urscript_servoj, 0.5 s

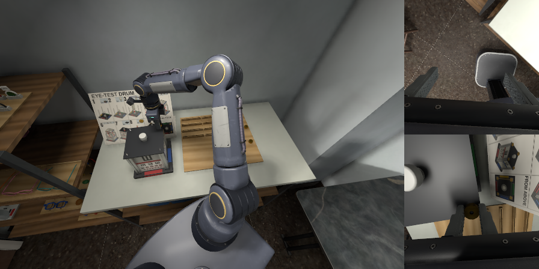R joints 14 39 25 81 -38 70 -30, 540 -229 1044, 0 0 -100, 80 -60 0, 23. L joints 5 9 -1 90 -20 79 -2, 423 331 1174, 0 0 -100, 0 -100 0, 110. Torso joints 596. Base. Head -42 52. Camera 29 -50 1602, 46 -41 -79, -67 -74 0
servoj([0.2456, 0.6796, 0.4410, 1.4222, -0.6705, 1.2142, -0.5296]) # right
rq_move(201) # right
servoj([0.0794, 0.1652, -0.0216, 1.5751, -0.3510, 1.3774, -0.0367]) # left
rq_move(0) # left
set_torso([0.596])
set_base([0.000, 0.000, 0.0000])
set_head([-0.7365, 0.9070])

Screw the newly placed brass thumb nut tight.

servoj([0.0916, 0.6459, 0.1917, 1.4275, -0.5131, 1.1460, 0.5198]) # right
rq_move(222) # right
servoj([0.0793, 0.1644, -0.0215, 1.5751, -0.3508, 1.3780, -0.0367]) # left
set_base([0.000, 0.000, -0.0001])
